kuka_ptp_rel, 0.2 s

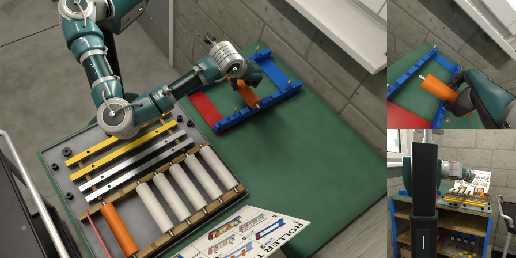R joints 74 33 -64 101 82 -71 -3, 533 30 150, 0 2 -100, 41 91 1, 31, tips 15 25 124, 24 70 125, 6 70 125, -10 42 56, -22 41 51. Torso joints 637. Base. Camera 746 -657 1013, -25 45 -86, 83 55 5

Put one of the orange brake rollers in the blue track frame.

PTP_REL {A1 1.18, A2 -7.12, A3 -1.62, A4 -3.93, A5 -3.00, A6 -0.05, A7 3.33}
GRIP(15.7)
